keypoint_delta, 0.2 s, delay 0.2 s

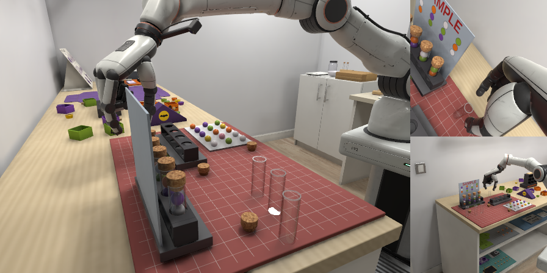R -170 166 551, -1 100 -2, -66 -2 -75, 32, tips 21 29 177, 22 104 178, 9 62 105, -14 57 94, -30 56 85. Camera 277, -1 35 94, 100 2 0

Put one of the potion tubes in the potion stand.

R500514498494499492507499507t501508500i500494500m500501499r500500500l500500500
